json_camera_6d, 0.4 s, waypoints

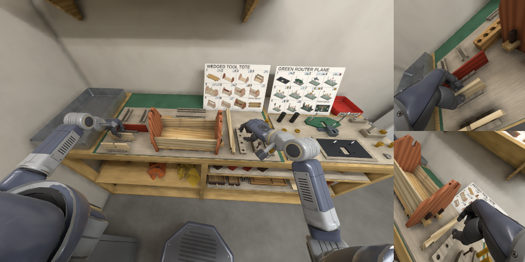R 213 15 601, -16 29 94, -39 -90 21, 11, tips 15 29 124, 15 66 125, 7 43 74, -10 40 66, -21 39 59. L -420 19 726, -1 67 74, -5 74 -67, 3, tips 15 -38 124, 24 -56 126, 6 -56 125, -9 -40 63, -21 -39 56. Base. Head 9 49. Camera 620, 0 -66 -75
{"right": {"position": [0.213, 0.015, 0.601], "rotation": [-0.906, 0.337, -0.258, -0.392, -0.897, 0.205], "gripper": 0.011, "thumb": [0.015, 0.029, 0.124], "index": [0.015, 0.066, 0.125], "middle": [0.007, 0.043, 0.074], "ring": [-0.010, 0.040, 0.066], "little": [-0.021, 0.039, 0.059]}, "left": {"position": [-0.420, 0.019, 0.726], "rotation": [0.998, 0.044, -0.033, -0.055, 0.741, -0.669], "gripper": 0.003, "thumb": [0.015, -0.038, 0.124], "index": [0.024, -0.056, 0.126], "middle": [0.006, -0.056, 0.125], "ring": [-0.009, -0.040, 0.063], "little": [-0.021, -0.039, 0.056]}, "base": [0.000, 0.000, 0.000], "head": [0.151, 0.850]}

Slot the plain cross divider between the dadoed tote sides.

{"right": {"position": [0.213, 0.015, 0.601], "rotation": [-0.906, 0.337, -0.258, -0.392, -0.897, 0.205], "gripper": 0.011, "thumb": [0.015, 0.028, 0.124], "index": [0.014, 0.066, 0.125], "middle": [0.007, 0.043, 0.074], "ring": [-0.010, 0.040, 0.066], "little": [-0.021, 0.039, 0.059]}, "left": {"position": [-0.420, 0.017, 0.724], "rotation": [0.998, 0.044, -0.033, -0.055, 0.741, -0.669], "gripper": 0.000, "thumb": [0.017, -0.054, 0.118], "index": [0.022, -0.047, 0.123], "middle": [0.006, -0.048, 0.121], "ring": [-0.009, -0.040, 0.059], "little": [-0.021, -0.040, 0.053]}, "base": [0.000, 0.000, 0.000], "head": [0.152, 0.850]}
